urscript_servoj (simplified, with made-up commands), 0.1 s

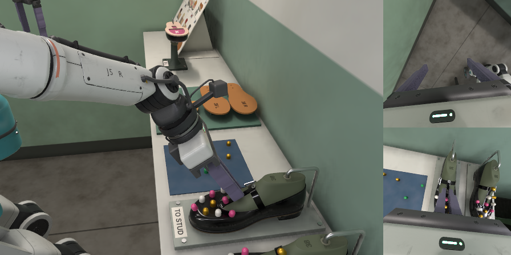R joints 41 126 -65 128 66 -46 68, 303 -600 81, 36 -40 -84, -67 -74 6, 10. L joints -43 123 35 78 116 -83 8, 482 474 138, 0 0 -100, 0 -100 0, 128. Torso joints 282. Camera -98 -832 522, 64 54 -55, 64 -76 0
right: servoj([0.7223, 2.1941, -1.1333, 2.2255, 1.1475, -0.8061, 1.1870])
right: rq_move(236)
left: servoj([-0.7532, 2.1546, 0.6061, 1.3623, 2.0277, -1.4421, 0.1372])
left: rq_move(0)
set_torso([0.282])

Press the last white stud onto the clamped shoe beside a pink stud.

right: servoj([0.7131, 2.1650, -1.1449, 2.1963, 1.1378, -0.7964, 1.1848])
right: rq_move(255)
left: servoj([-0.7565, 2.1663, 0.6094, 1.3570, 2.0322, -1.4460, 0.1411])
set_torso([0.281])
